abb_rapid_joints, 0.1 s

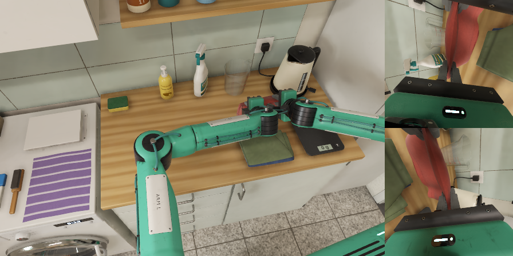R joints 87 48 -97 106 31 -58 -12, 736 -230 1066, 82 2 -57, 57 -1 82, 8. L joints 88 4 -98 85 34 -76 0, 721 -112 1066, 81 -4 -58, -58 2 -81, 9. Torso joints 697. Base. Camera 113 197 1871, 56 -8 -83, -17 -99 -2
T_ROB_R: MoveAbsJ [87.1,48.3,-96.9,106.3,31.1,-58.2,-11.6], vmax, fine, tool0;
T_ROB_R: g_MoveTo 8.5;
T_ROB_L: MoveAbsJ [88.1,3.8,-97.6,84.7,33.6,-76.1,0.1], vmax, fine, tool0;
T_ROB_L: g_MoveTo 9.1;
Set_torso [697.3];
Set_base [0.0,0.0,0.0];

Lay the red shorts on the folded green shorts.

T_ROB_R: MoveAbsJ [85.3,48.7,-97.1,107.4,27.5,-58.5,-9.6], vmax, fine, tool0;
T_ROB_R: g_MoveTo 4.4;
T_ROB_L: MoveAbsJ [87.0,3.8,-98.5,85.8,31.4,-76.5,1.8], vmax, fine, tool0;
T_ROB_L: g_MoveTo 4.5;
Set_base [0.0,-0.1,0.0];
